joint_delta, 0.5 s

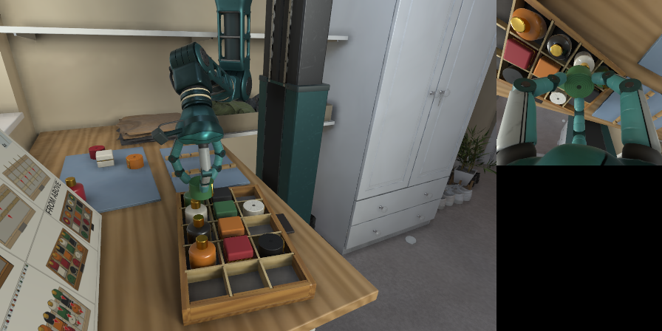R joints -47 -11 126 23 -83 145, 240 229 890, 1 -1 -100, -8 -100 1, 46, tips 0 -32 152, 27 16 152, -27 16 152. Torso joints 749. Base. Camera 382 768 1179, -39 -82 -42, -91 42 3

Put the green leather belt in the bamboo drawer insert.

R289611357405587644485t500508498i488493496m511494497 B500500500
